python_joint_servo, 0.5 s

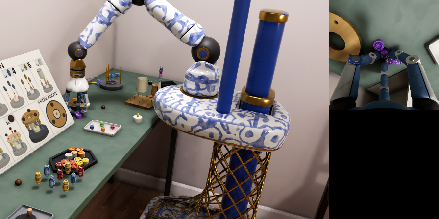R joints -1 51 24 96 -31 39 -69, 527 156 799, 0 0 -100, -34 94 0, 23, tips 0 -19 147, 18 10 147, -16 9 146. Torso joints 538. Base. Camera -180 1346 1405, 25 -89 -39, -95 -31 10
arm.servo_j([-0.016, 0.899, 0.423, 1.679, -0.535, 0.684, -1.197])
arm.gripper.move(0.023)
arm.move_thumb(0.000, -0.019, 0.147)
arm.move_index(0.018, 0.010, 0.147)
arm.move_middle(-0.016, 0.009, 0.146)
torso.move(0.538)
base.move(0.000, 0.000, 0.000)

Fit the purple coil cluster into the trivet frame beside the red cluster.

arm.servo_j([-0.006, 0.870, 0.438, 1.683, -0.522, 0.709, -1.206])
arm.gripper.move(0.006)
arm.move_thumb(0.000, -0.010, 0.143)
arm.move_index(0.007, 0.004, 0.141)
arm.move_middle(-0.007, 0.004, 0.142)
